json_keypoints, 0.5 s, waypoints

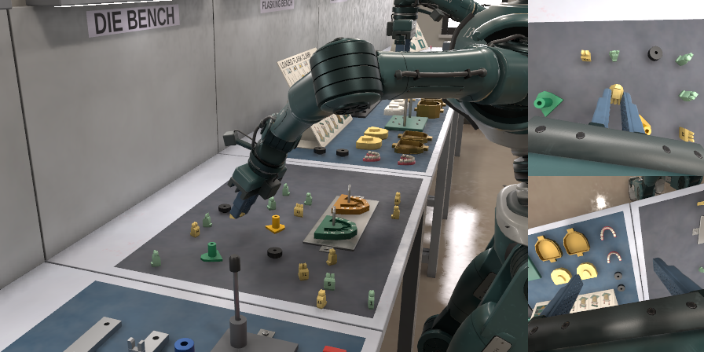R 298 -377 1140, 0 0 -100, 0 100 0, 110. L 526 208 917, 48 -17 -86, -32 -95 1, 17. Base. Camera 100 1180 1355, 34 -88 -33, -93 -36 -1
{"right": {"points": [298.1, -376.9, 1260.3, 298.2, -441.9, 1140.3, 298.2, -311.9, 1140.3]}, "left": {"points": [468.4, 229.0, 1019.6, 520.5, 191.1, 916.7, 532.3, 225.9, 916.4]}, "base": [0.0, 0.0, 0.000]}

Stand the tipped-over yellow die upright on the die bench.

{"right": {"points": [298.3, -376.9, 1260.3, 298.4, -441.9, 1140.3, 298.3, -311.9, 1140.3]}, "left": {"points": [510.7, 235.7, 1042.2, 508.1, 223.7, 922.4, 503.8, 243.2, 922.2]}, "base": [0.0, -0.1, 0.000]}
